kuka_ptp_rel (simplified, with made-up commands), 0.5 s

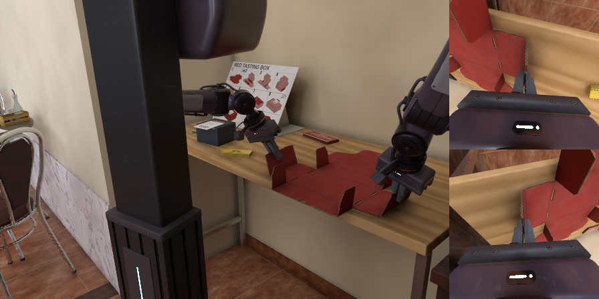R joints 3 83 -66 107 0 -14 107, 337 -361 50, 46 16 -87, 23 93 30, 2. L joints -7 6 -19 93 -29 -54 37, 437 24 50, 33 -36 -87, 24 92 -30, 2. Torso joints 888. Base. Camera -561 -536 481, 75 58 -33, 59 -80 -6

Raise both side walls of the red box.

R: PTP_REL {A1 2.17, A2 1.71, A3 1.83, A4 7.69, A5 -6.21, A6 -11.93, A7 0.55}
R: GRIP(0.0)
L: PTP_REL {A1 2.16, A2 3.85, A3 -10.24, A4 5.31, A5 11.49, A6 -7.42, A7 -1.01}
L: GRIP(0.4)
